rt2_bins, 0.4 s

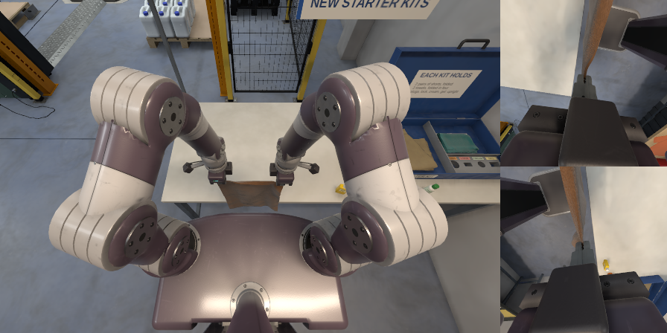R 298 -111 1152, -1 0 -100, 100 0 -1, 3. L 304 102 1153, 1 -1 -100, -100 0 -1, 3. Base. Head 0 62. Camera 6 0 1824, 47 0 -88, 0 -100 0

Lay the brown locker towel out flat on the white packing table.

0 128 127 93 128 129 126 253 130 128 93 129 129 127 255 128 128 128 128 128
